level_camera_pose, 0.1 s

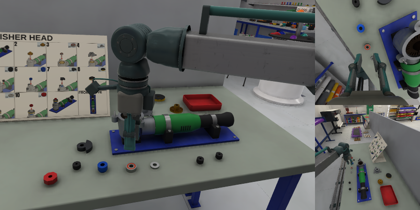R -41 309 439, 0 100 0, 13 0 99, 32. Base. Camera 403, 3 44 90, 100 -7 0
R490577360500600500513500599032 B500500500

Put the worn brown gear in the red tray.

R489559363500600500513500599032
